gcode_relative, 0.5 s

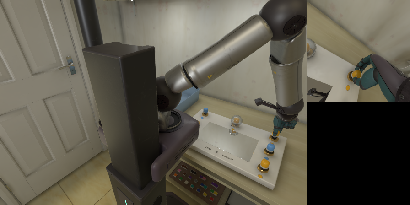R 498 -318 76, 1 -1 -100, 100 -9 1, 18, tips 15 28 124, 23 61 124, 6 60 124, -10 42 56, -22 41 51. Base. Camera -315 -300 606, 64 59 -49, 65 -75 -5

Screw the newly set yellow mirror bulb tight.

G91 G1 X0.0 Y-1.3 Z1.3 A0.2 B0.0 C-13.9 S2.9
